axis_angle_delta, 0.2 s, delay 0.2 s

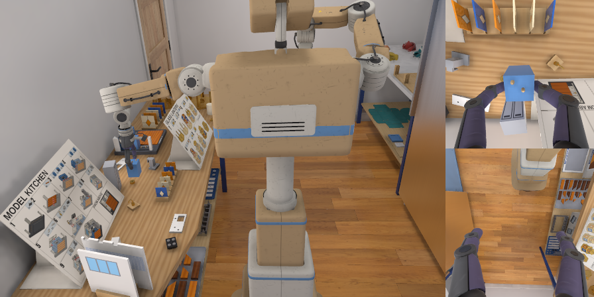R 391 -120 398, 0 0 -100, 0 100 0, 126, tips 0 -74 146, 0 74 147. L 219 635 152, 0 1 -100, -100 -5 0, 42, tips 0 29 146, 0 -29 146. Base. Camera -1104 73 959, 87 10 -49, 8 -99 -7

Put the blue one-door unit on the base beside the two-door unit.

right position: 0.1 0.0 0.0
left position: 3.2 0.3 3.8; rotation: -0.02 0.01 1.00 11.2; gripper: 2.7; thumb: 0.0 -2.2 -0.7; index: 0.0 3.3 -1.1
base: 0.0 0.0 0.0
